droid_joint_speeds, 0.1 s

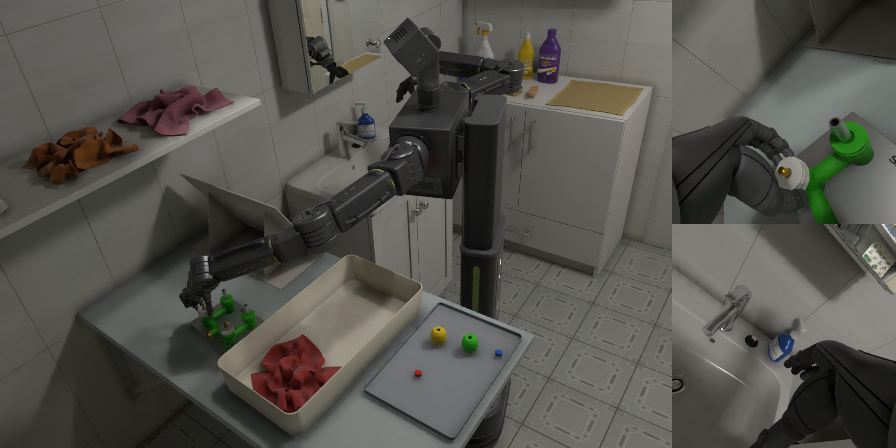R joints 91 131 -83 127 -101 63 -155, 273 -536 207, 0 0 -100, 90 -43 0, 81, tips 13 -10 103, 18 89 104, 3 90 105, -11 90 102, -24 88 86. L joints 79 71 -97 50 130 -50 -57, 532 577 65, -2 0 -100, -94 35 2, 33, tips 13 -16 105, 21 -61 105, 5 -61 106, -9 -35 47, -18 -35 43. Torso joints 746. Base. Camera -319 1431 1038, 37 -75 -55, -92 -37 -11

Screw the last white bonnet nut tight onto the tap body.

[0.00, -0.01, 0.00, 0.00, 0.00, 0.00, 0.01, 0.00, 0.000, 0.000, 0.000, 0.000, 0.000, 0.000, 0.000, 0.000, 0.000, 0.000, 0.000, 0.000, 0.000, 0.000, 0.000, 0.54, 0.26, -0.60, 0.99, -2.40, 0.57, 3.68, 0.56, 0.002, 0.017, 0.002, 0.002, -0.016, 0.001, 0.000, 0.000, 0.000, 0.000, 0.000, 0.000, 0.000, 0.000, 0.000, 0.000, 0.000, 0.000, 0.00]
